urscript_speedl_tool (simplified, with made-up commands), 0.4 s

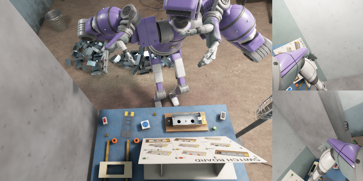R -127 496 413, 22 46 -86, -97 2 -24, 96, tips 15 -12 123, 21 106 124, 4 106 125, -13 107 122. L 143 408 399, -86 0 -50, -48 -29 82, 96, tips 15 12 123, 21 -106 124, 4 -106 125, -13 -107 122. Base. Camera 1732, -10 86 51, 99 12 0

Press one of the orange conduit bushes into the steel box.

right: speedl(in_tool([0.000, 0.000, 0.000, 0.00, 0.00, 0.00]), a=5)
right: rq_move(27)
right: set_thumb([0.000, 0.000, 0.000])
right: set_index([-0.010, 0.000, 0.000])
right: set_middle([0.000, -0.111, -0.038])
right: set_ring([0.000, -0.105, -0.015])
left: speedl(in_tool([0.000, 0.000, 0.000, 0.00, 0.00, 0.00]), a=5)
left: rq_move(0)
left: set_thumb([0.000, 0.000, 0.000])
left: set_index([0.000, 0.000, 0.000])
left: set_middle([0.000, 0.000, 0.000])
left: set_ring([0.000, 0.000, 0.000])
set_base([0.000, 0.000, 0.000])
